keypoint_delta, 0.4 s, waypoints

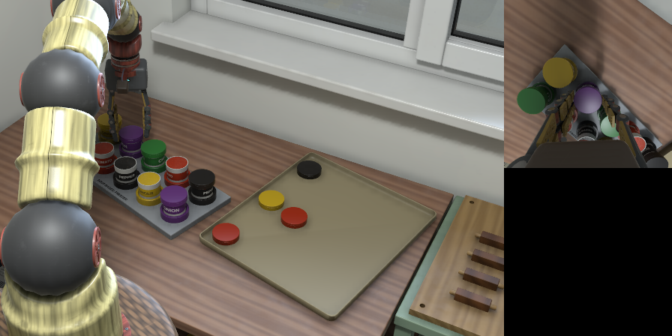R -265 1034 1508, -1 100 0, 100 1 8, 57. Base. Camera 1117, 1 60 80, 100 -2 0

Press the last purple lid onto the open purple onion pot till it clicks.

R500510499508501498491501496 B500500500
